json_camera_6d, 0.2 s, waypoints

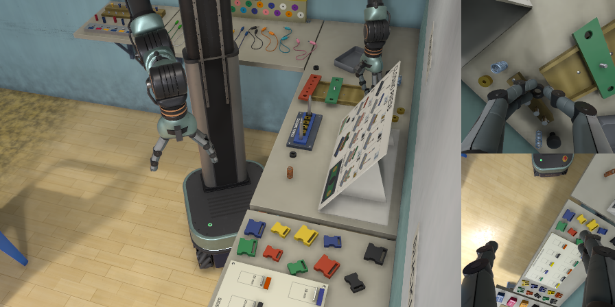R -115 17 1145, 7 73 68, 98 -19 9, 126, tips 0 -75 146, 12 74 147, -12 74 147. L 503 -238 1713, 8 73 68, -56 -53 63, 12, tips 0 17 145, 12 -10 147, -12 -16 146. Base. Camera 1102, -8 -73 -68
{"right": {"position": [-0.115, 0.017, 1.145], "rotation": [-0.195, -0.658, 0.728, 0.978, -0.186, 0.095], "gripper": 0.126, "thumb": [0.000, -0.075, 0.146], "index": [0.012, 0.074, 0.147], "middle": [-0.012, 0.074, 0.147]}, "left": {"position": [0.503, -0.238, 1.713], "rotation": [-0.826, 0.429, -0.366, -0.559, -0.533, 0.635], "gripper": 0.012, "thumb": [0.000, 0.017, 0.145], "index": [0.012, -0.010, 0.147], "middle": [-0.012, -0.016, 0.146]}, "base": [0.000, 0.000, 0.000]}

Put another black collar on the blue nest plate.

{"right": {"position": [-0.115, 0.016, 1.145], "rotation": [-0.195, -0.658, 0.728, 0.978, -0.186, 0.095], "gripper": 0.126, "thumb": [0.000, -0.075, 0.146], "index": [0.012, 0.074, 0.147], "middle": [-0.012, 0.074, 0.147]}, "left": {"position": [0.457, -0.216, 1.691], "rotation": [-0.795, 0.457, -0.399, -0.601, -0.512, 0.614], "gripper": 0.000, "thumb": [0.000, 0.008, 0.142], "index": [0.012, -0.002, 0.144], "middle": [-0.012, -0.010, 0.144]}, "base": [0.000, 0.000, 0.000]}
